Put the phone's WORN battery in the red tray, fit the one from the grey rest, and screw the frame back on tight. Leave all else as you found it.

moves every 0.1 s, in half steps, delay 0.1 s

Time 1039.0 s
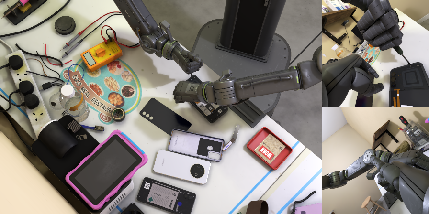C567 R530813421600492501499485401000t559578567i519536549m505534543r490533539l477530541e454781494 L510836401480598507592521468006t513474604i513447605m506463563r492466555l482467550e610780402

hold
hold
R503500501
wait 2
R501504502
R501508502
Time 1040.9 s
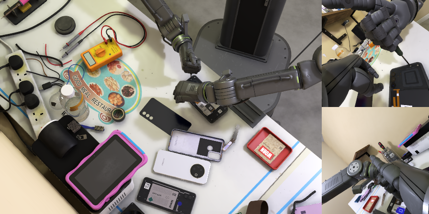C567 R529814413584494446445484418000t559578567i519536549m505534543r490533539l477530541e468798513 L510836401480598507592521468006t513474604i513447605m506463563r492466555l482467550e610780402

R491504489499548498500
R491504489499548498500
R489506489499548498500
R490506491499548498500
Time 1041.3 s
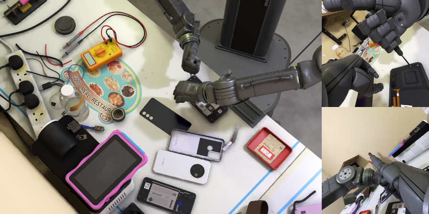C567 R527814410566493425425484436000t559578567i519536549m505534544r490533539l477530541e482806520 L510836401480598507592521468006t513474604i513447605m506463563r492466555l482467550e610780402

R488506492499548498500
R486504493499548498500
R486504493499548498500
R485506495499548498500
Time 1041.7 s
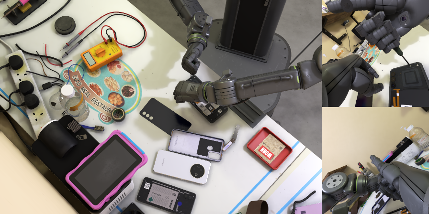C567 R524814408543494410410484459000t559578567i519536549m505534543r490533539l477530541e496812522 L510836401480598507592521468006t513474604i513447605m506463563r492466555l482467550e610780402

R486506497499546498500
R486506497499546498500e573520482
R486506497499548498500
R484506498497548499500
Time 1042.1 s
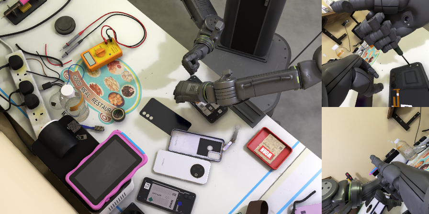C567 R521814406517494402403484484000t559578567i519536549m505534543r490533539l477530541e509816519 L510836401480598507592521468006t513474604i513447605m506463563r492466555l482467550e610780402

R485504500497548499500
R483504501497548499500
R484506503497548499500
R484506503497546499500
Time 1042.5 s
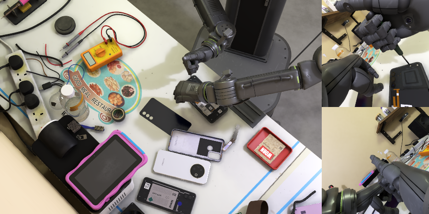C567 R517814406489493401402484512000t559578567i519536549m505534543r490533539l477530541e522818514 L510836401480598507592521468006t513474604i513447605m506463563r492466555l482467550e610780402

R486506504497542499500
R489506505497534499500e529502462
R493506505497524499500e512502471
hold
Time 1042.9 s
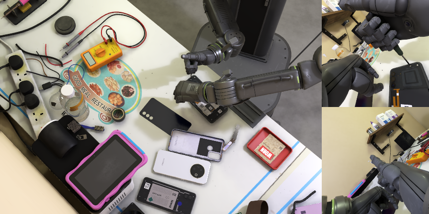C567 R514814406467493406407484534000t559578567i519536549m505534543r490533539l477530541e528818508 L510836401480598507592521468006t513474604i513447605m506463563r492466555l482467550e610780402

hold
hold
R501506502498500501500
hold
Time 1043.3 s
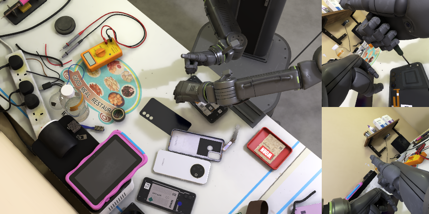C567 R514814406464494407408484537000t559578567i519536549m505534543r490533539l477530541e528818508 L510836401480598507592521468006t513474604i513447605m506463563r492466555l482467550e610780402

hold
R499500503
R498494501
R498490501
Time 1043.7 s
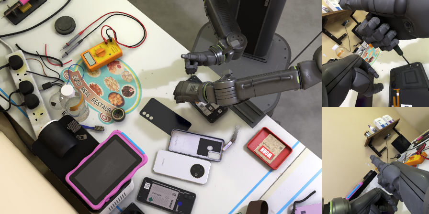C567 R514814406464494407408484537000t559578567i519536549m505534544r490533539l477530541e528818508 L510836401480598507592521468006t513474604i513447605m506463563r492466555l482467550e610780402

R499486503
hold
hold
R501498502
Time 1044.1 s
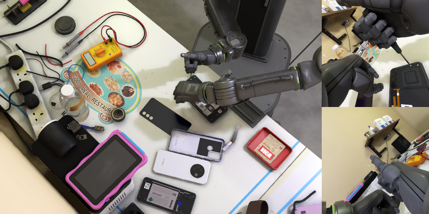C567 R513812406464493407408484537000t559578567i519536549m505534543r490533539l477530541e528818508 L510836401480598507592521468006t513474604i513447605m506463563r492466555l482467550e610780402

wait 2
R488494498 L470500491500492500500
R476492495500492500500 L438500481500484500500
R463492489500468500500 L413498474500480500500
R458496487500440500500e375494544 L407498474500478500500
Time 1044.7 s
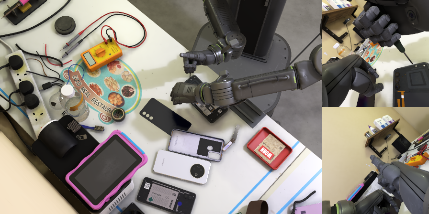C567 R511812405466493406407484534000t559578567i519536549m505534543r490533539l477530541e524818509 L504836398480598506594521473006t513474604i513447605m506463563r492466555l482467550e602780403

R459498489500420500500e333480553 L407498474498476501500
R460498493500412500500e315460550 L411498474498476501500
R462498497500410500500e315440539 L438498482
R461498499500410500500e317420523
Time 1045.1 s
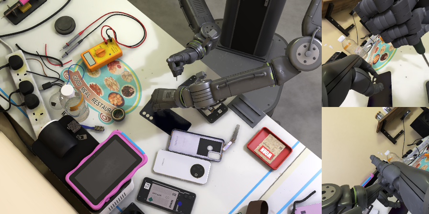C567 R505811403511492401402484491000t559578567i519536549m505534543r490533539l477530541e495813518 L489836394479598504597521485006t513474604i513447605m506463563r492466555l482467550e587779409

R460498502500410500500e319400502 L492498497498496501500
R458502503503414501500
R462508503504440500500
R470516502504468500500
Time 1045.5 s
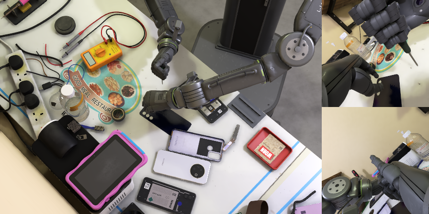C567 R500811403558491419419484444000t559578567i519536549m505534543r490533539l477530541e468797517 L486836393479598503597521488006t513474604i513447605m506463563r492466555l482467550e585778409

R484516503
R496512502
R501508502
hold
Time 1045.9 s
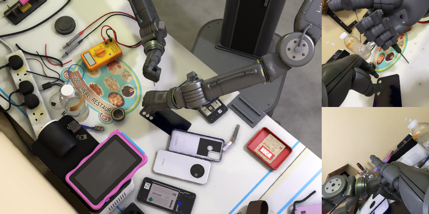C567 R497814403565493424424485437000t559578567i519536549m505534543r490533539l477530541e465795515 L486836393479598503597521488006t513474604i513447605m506463563r492466555l482467550e585778409

hold
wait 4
R504498500
hold
hold
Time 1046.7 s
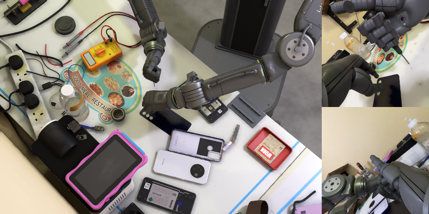C567 R497814403565493424424485437000t559578567i519536549m505534543r490533539l477530541e465795515 L486836393479598503597521488006t513474604i513447605m506463563r492466555l482467550e585778409

hold
R503500501
R502504499
R504504498
R504504498
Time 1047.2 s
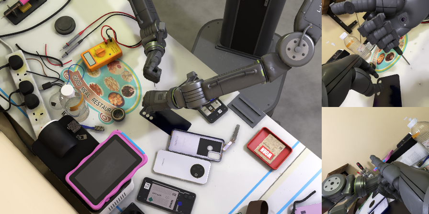C567 R497815403565493424424485437000t559578567i519536549m505534543r490533539l477530541e466795515 L486836393479598503597521488006t513474604i513447605m506463563r492466555l482467550e585778409

R506502500
hold
R506500500
hold
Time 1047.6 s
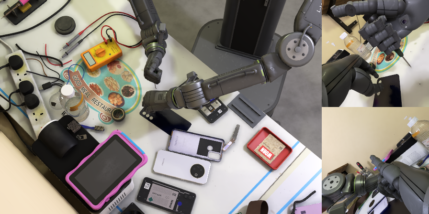C567 R498815403565493424424485437000t559578567i519536549m505534543r490533539l477530541e466796515 L486836393479598503597521488006t513474604i513447605m506463563r492466555l482467550e585778409

R504498500
hold
R503494501
R503492501
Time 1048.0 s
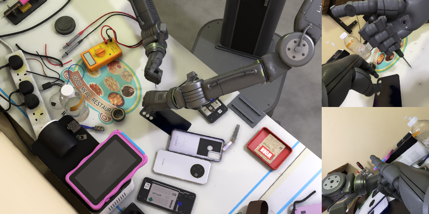C567 R498815403565493424424485437000t559578567i519536549m505534543r490533539l477530541e466796514 L486836393479598503597521488006t513474604i513447605m506463563r492466555l482467550e585778409

R503488501
R503486501
R503484501
R503484501
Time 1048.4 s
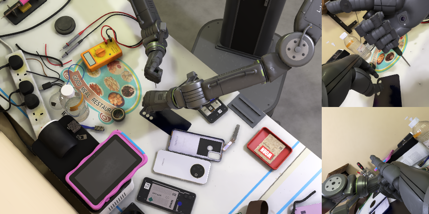C567 R498813402565493424424485437000t559578567i519536549m505534543r490533539l477530541e466795515 L486836393479598503597521488006t513474604i513447605m506463563r492466555l482467550e585778409

R503486501
hold
hold
hold
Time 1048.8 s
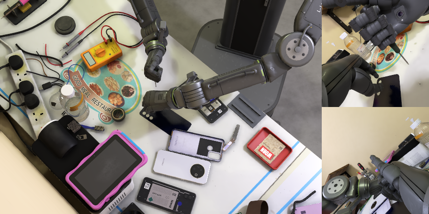C567 R498812402565493424424485437000t559578567i519536549m505534543r490533539l477530541e466795515 L486836393479598503597521488006t513474604i513447605m506463563r492466555l482467550e585778409

hold
hold
hold
R512492502 L539498510500512500500
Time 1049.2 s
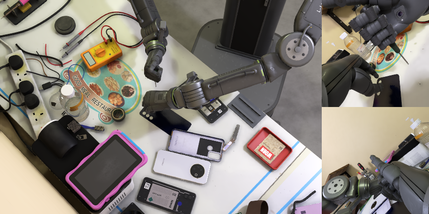C567 R498812402565493424424485437000t559578567i519536549m505534543r490533539l477530541e466795515 L486836393479598503597521488006t513474604i513447605m506463563r492466555l482467550e585778409

R524484505500496500500 L577498518500524500500
R540482512500478500500 L607498522500532500500
R552486520498454501500 L611498523500532500500e599510472
R555492527498434501500 L579498519500524500500
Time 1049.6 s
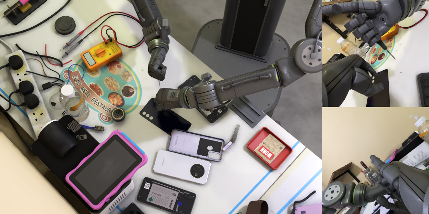C567 R504809404573492432432484429000t559578567i519536549m505534543r490533539l477530541e463793514 L501836396479598505594521473006t513474604i513447605m506463563r492466555l482467550e600781404

R553498532500422500500 L541500511
R550500536501416502500 L513500505502506499500
R549502538501414502500
R547502541501412502500
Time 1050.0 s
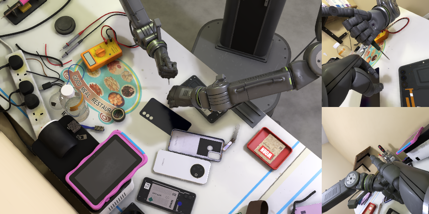C567 R514809411595491472470483406000t559578567i519536549m505534543r490533539l477530541e454782503 L505836397480598507592521468006t513474604i513447605m506463563r492466555l482467550e604781403

R545500540501412502500
R540500539502410504500
R537502537502416504500
R531506526502440504500 L503498501
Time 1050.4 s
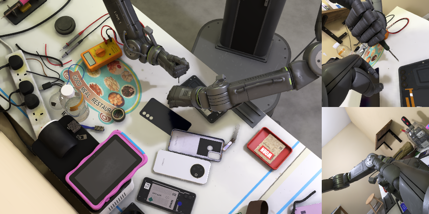C567 R521809419597492521520483403000t559578567i519536549m505534543r490533539l477530541e453777488 L505836397480598507592521468006t513474604i513447605m506463563r492466555l482467550e604781403

R524512516
R514512507
R509510505
R505506502500498500500
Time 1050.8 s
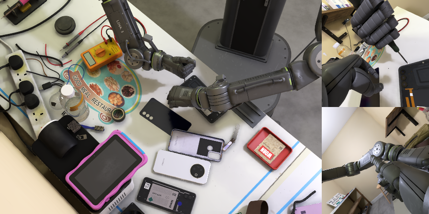C567 R524811421594492535533484407000t559578567i519536549m505534543r490533539l477530541e455778484 L506836397480598507592521468006t513474604i513447605m506463563r492466555l482467550e604781403

hold
hold
hold
hold
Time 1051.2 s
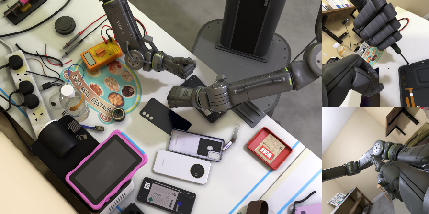C567 R524812421593492535534484407000t559578567i519536549m505534543r490533539l477530541e455779483 L506836397480598507592521468006t513474604i513447605m506463563r492466555l482467550e604781403

hold
hold
hold
hold
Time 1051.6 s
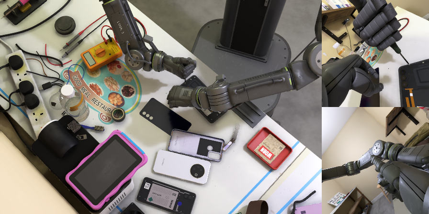C567 R524812421593492535534484407000t559578567i519536549m505534543r490533539l477530541e455779483 L505836397480598507592521468006t513474604i513447605m506463563r492466555l482467550e604781403

hold
hold
hold
hold
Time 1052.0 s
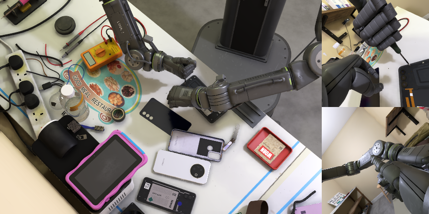C567 R524812421593492535534484407000t559578567i519536549m505534543r490533539l477530541e455779483 L505836397480598507592521468006t513474604i513447605m506463563r492466555l482467550e604781403

hold
hold
hold
hold
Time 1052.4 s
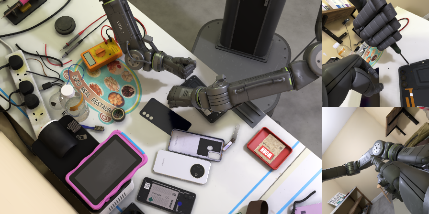C567 R524812421593492535534484407000t559578567i519536549m505534543r490533539l477530541e455779483 L505836397480598507592521468006t513474604i513447605m506463563r492466555l482467550e604781403

hold
hold
hold
R501500502
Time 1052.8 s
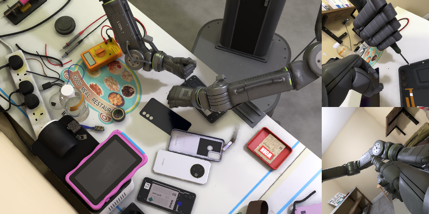C567 R524812421593492535534484407000t559578567i519536549m505534543r490533539l477530541e455779483 L505836397480598507592521468006t513474604i513447605m506463563r492466555l482467550e604781403

R500500500
R500502500
hold
R503502501
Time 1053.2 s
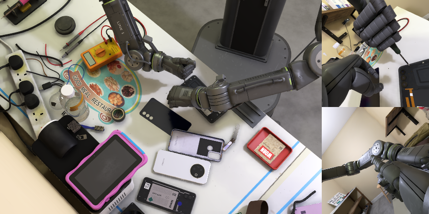C567 R523812421593492535534484407000t559578567i519536549m505534543r490533539l477530541e455779483 L505836397480598507592521468006t513474604i513447605m506463563r492466555l482467550e604781403

hold
hold
hold
hold
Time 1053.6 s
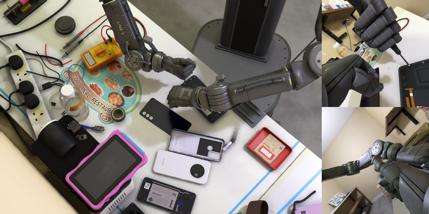C567 R523813421593492535534484407000t559578567i519536549m505534543r490533539l477530541e455779483 L505836397480598507592521468006t513474604i513447605m506463563r492466555l482467550e604781403

hold
hold
hold
hold
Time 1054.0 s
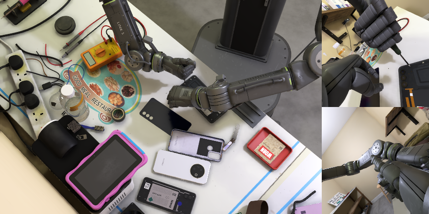C567 R524813421593492535534484407000t559578567i519536549m505534543r490533539l477530541e455779483 L505836397480598507592521468006t513474604i513447605m506463563r492466555l482467550e604781403

hold
hold
hold
hold
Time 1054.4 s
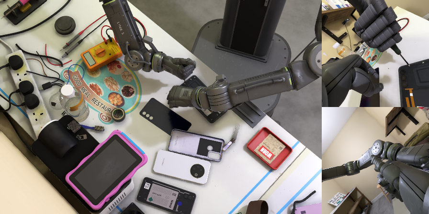C567 R524813421593492535534484407000t559578567i519536549m505534543r490533539l477530541e455779483 L505836397480598507592521468006t513474604i513447605m506463563r492466555l482467550e604781403

hold
hold
hold
hold
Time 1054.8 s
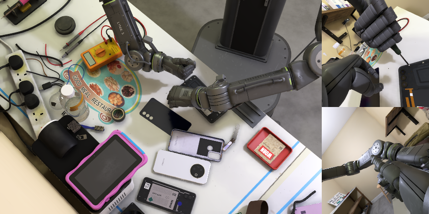C567 R523813421593492535534484407000t559578567i519536549m505534543r490533539l477530541e455779483 L505836397480598507592521468006t513474604i513447605m506463563r492466555l482467550e604781403

hold
hold
hold
hold
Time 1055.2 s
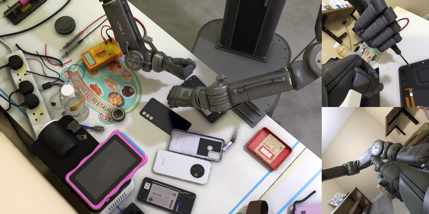C567 R524813421593492535534484407000t559578567i519536549m505534543r490533539l477530541e455779483 L505836397480598507592521468006t513474604i513447605m506463563r492466555l482467550e604781403

hold
hold
hold
hold
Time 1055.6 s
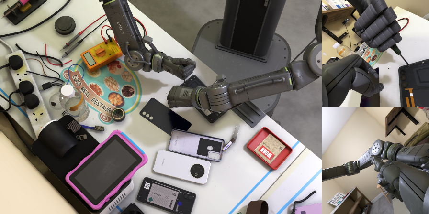C567 R523813421593492535534484407000t559578567i519536549m505534543r490533539l477530541e455779483 L505836397480598507592521468006t513474604i513447605m506463563r492466555l482467550e604781403

hold
hold
hold
hold
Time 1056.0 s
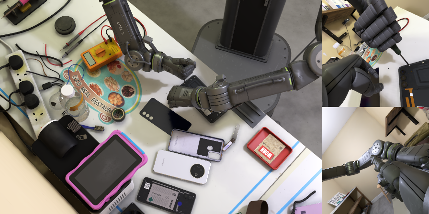C567 R523813421593492535534484407000t559578567i519536549m505534543r490533539l477530541e455779483 L505836397480598507592521468006t513474604i513447605m506463563r492466555l482467550e604781403

hold
hold
hold
hold
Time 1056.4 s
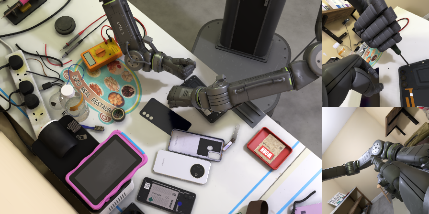C567 R524813421593492535534484407000t559578567i519536549m505534543r490533539l477530541e455779483 L505836397480598507592521468006t513474604i513447605m506463563r492466555l482467550e604781403

hold
hold
hold
hold
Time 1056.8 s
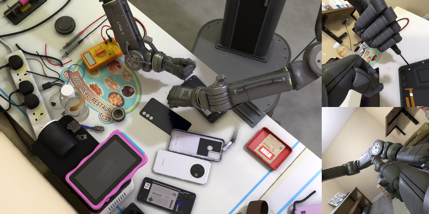C567 R523813421593492535534484407000t559578567i519536549m505534543r490533539l477530541e455779483 L505836397480598507592521468006t513474604i513447605m506463563r492466555l482467550e604781403

hold
hold
hold
hold
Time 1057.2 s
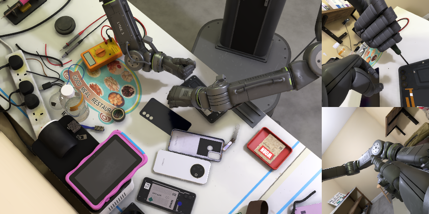C567 R524813421593492535534484407000t559578567i519536549m505534543r490533539l477530541e455779483 L505836397480598507592521468006t513474604i513447605m506463563r492466555l482467550e604781403

hold
hold
hold
hold
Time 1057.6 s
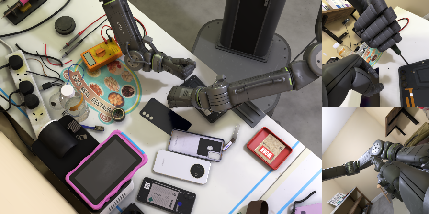C567 R523813421593492535534484407000t559578567i519536549m505534543r490533539l477530541e455779483 L505836397480598507592521468006t513474604i513447605m506463563r492466555l482467550e604781403

hold
hold
hold
hold
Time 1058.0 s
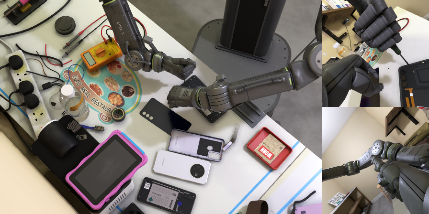C567 R523813421593492535534484407000t559578567i519536549m505534543r490533539l477530541e455779483 L505836397480598507592521468006t513474604i513447605m506463563r492466555l482467550e604781403

hold
hold
hold
R503500503
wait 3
R510492494500508500500 L518498490
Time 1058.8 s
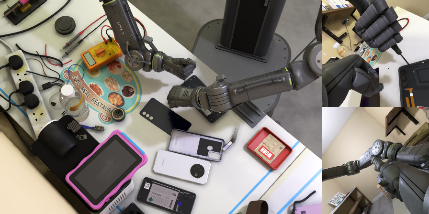C567 R524813421593492535534484407000t559578567i519536549m505534543r490533539l477530541e455779483 L505836397480598507592521468006t513474604i513447605m506463563r492466555l482467550e604781403

R518486486501520502500 L530498483
R520488476498544501500 L528498484
R521492472498566501500 L518498492
R515496470500580500500
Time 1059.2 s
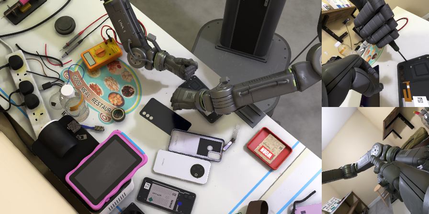C567 R526811417598492520519484403000t559578567i519536549m505534543r490533539l477530541e455781489 L509836394480598507592521468006t513474604i513447605m506463563r492466555l482467550e607781403

R511498469502586499500
R508500468502588499500
R506500467503590501500
R501500467503590501500
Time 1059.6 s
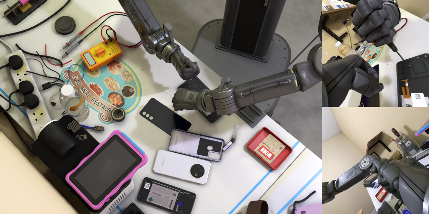C567 R528811410595492471470483406000t559578567i519536549m505534543r490533539l477530541e463794505 L509836394480598507592521468006t513474604i513447605m506463563r492466555l482467550e608781403

R494500470503590501500
R485502474502592499500
R480506478502590499500
R485508485503566501500
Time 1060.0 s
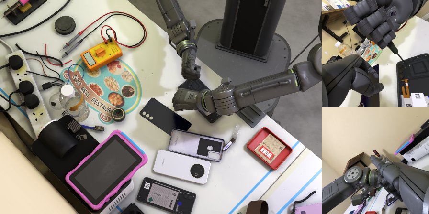C567 R527810402569491428427484433000t559578567i519536549m505534543r490533539l477530541e504815522 L509836394480598507592521468006t513474604i513447605m506463563r492466555l482467550e608781403

R494508492
R498508496502514499500
R499508498 L498500501
hold
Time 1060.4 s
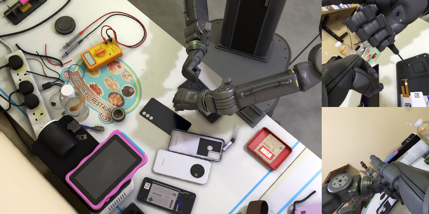C567 R525812400551493414415484450000t559578567i519536549m505534543r490533539l477530541e519816523 L510836394480598507592521468006t513474604i513447605m506463563r492466555l482467550e607781403

hold
hold
R502504504
R500508504
